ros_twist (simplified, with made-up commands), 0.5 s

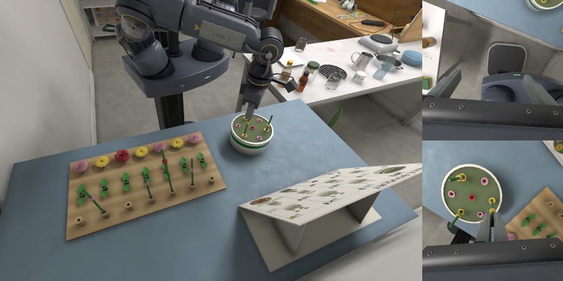R 553 -44 183, 1 0 -100, 50 -87 1, 5. L 297 193 351, 0 0 -100, 0 -100 0, 110. Camera 863 -456 632, -49 41 -76, 59 81 6

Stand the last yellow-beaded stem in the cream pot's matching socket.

right_twist: {linear: {x: -0.001, y: 0.001, z: -0.074}, angular: {x: 0.00, y: 0.00, z: 0.00}}
right_gripper: {position: 0.000}
left_twist: {linear: {x: 0.000, y: 0.000, z: 0.000}, angular: {x: 0.00, y: 0.00, z: 0.00}}
left_gripper: {position: 0.110}
